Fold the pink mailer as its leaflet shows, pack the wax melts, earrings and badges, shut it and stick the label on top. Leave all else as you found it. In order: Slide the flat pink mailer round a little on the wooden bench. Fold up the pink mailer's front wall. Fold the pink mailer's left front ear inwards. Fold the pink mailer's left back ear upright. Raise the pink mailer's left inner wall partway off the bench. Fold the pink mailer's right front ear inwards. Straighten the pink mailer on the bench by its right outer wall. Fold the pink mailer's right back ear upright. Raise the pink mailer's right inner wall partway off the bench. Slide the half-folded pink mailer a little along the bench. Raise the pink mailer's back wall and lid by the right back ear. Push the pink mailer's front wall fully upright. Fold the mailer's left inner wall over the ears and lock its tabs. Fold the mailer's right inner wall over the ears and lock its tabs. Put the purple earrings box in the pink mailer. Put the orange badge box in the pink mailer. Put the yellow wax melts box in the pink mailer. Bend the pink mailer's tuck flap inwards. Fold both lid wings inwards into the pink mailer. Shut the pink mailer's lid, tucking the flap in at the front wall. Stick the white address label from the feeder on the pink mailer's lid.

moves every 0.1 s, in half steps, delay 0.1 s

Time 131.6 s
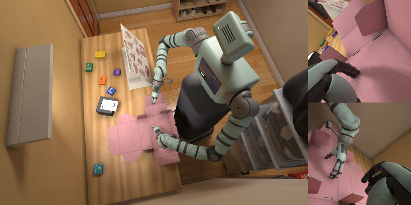C567 R496786372491597477465476410028t513511590i513568591m505536562e516763475 L499820326499600502551502414081t513511603i517411604m504410604e576762281

L502518500m500499502
hold
Lm499499502
L502520500495500495500t501498501m499499502
hold
Lt501497501
hold
Rt500499503i500502504m500500503 Lm499498502
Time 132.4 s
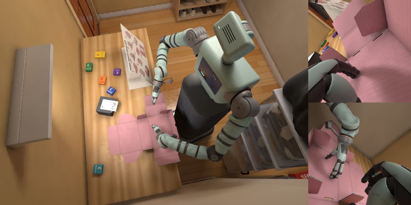C567 R496785372491597477465476410028t513511590i513568592m505536562e516763475 L499820326498600502551503414081t513511603i517411604m504411604e576762282

Rt501494509i500508510m500501516 Lm499498503
Rt500487512i502516512m499517534
Rt497482509i504517508m498546538 Lt501497501
Rt499485504i504509503m499546525
Rt501492501i503503500m500532508
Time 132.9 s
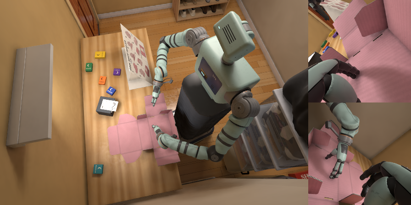C567 R496785372491597477465476410058t513498603i515585604m504553597e516763475 L499820326497600503551504414081t513511603i517411604m504410606e577762281

Rt501498500i501501500m500517500 L502522502m499498501
Rt500499500
Rt499499500
hold
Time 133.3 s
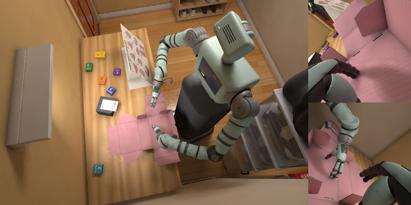C567 R496785372491597477465476410081t513491604i517589604m503588605e516763475 L499820326497600503551504414081t513511603i517411604m503410606e577762281

Lm499498500
hold
hold
hold
hold
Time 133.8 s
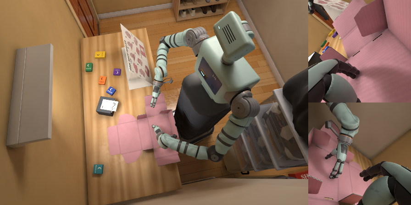C567 R496785372491597477465476410081t513490603i517589604m503589605e516763475 L499820326498600502551503414081t512511603i517411604m503410605e577762281

hold
Lt502497500
hold
Rt500502500i500499500m500498500 Lt502496500
R486500491502496498500t500507501i500494501m500493500 Lt502495501
R472500479506492499500t500513501i500489501m500488500 Lt502494502m499499502
